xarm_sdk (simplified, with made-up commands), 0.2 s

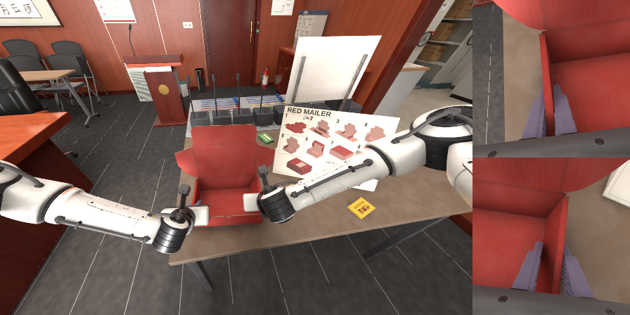R 483 -108 35, 58 1 -81, 0 -100 -1, 29. L 487 119 20, 71 -2 -71, -2 -100 1, 9. Base. Head -4 42. Camera 153 -7 553, 74 -5 -67, -7 -100 0
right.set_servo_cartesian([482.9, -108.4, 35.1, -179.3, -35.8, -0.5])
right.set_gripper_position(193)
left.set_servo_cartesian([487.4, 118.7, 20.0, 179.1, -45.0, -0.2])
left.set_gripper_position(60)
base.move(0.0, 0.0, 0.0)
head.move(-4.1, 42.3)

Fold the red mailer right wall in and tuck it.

right.set_servo_cartesian([483.4, -113.4, 35.5, -179.7, -35.8, -0.5])
right.set_gripper_position(0)
left.set_servo_cartesian([486.7, 122.5, 16.4, 179.7, -44.7, -0.5])
left.set_gripper_position(0)
